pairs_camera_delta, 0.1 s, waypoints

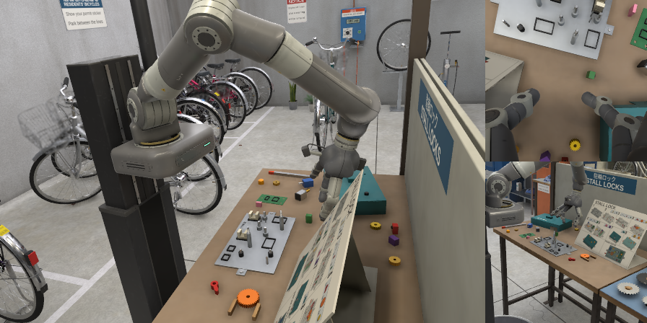R 225 112 969, -20 87 45, 16 -42 89, 67, tips 0 -55 176, 30 124 157, 0 36 178, -30 121 160. Base. Camera 599, -10 -92 -38

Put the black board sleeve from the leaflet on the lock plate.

position x=-10 y=+7 z=+1 rotation rx=-1.0 ry=-23.8 rz=+4.8 grip=-27 thumb thumb_x=+0 thumb_y=+15 thumb_z=+0 index index_x=+0 index_y=+0 index_z=+0 middle middle_x=+0 middle_y=-15 middle_z=+0 ring ring_x=+0 ring_y=+4 ring_z=-3 | base forward=+0 left=+0 turn_left=+0.0
